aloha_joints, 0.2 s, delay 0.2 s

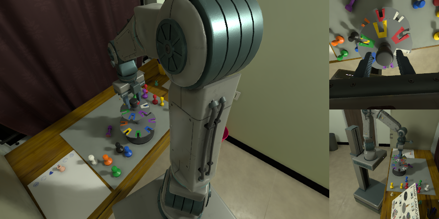R joints 47 5 47 118 -4 59 167, 437 -10 239, -1 1 -100, 27 -96 -1, 48. Torso joints 558. Base. Camera -10 109 696, 56 -34 -75, -52 -85 0
[0.815, 0.091, 0.828, 2.063, -0.072, 1.027, 2.916, 0.43, 0.558, 0.000, 0.000, 0.000]

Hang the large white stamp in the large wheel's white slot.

[0.818, 0.084, 0.828, 2.055, -0.066, 1.039, 2.909, 0.43, 0.558, 0.000, 0.000, 0.000]
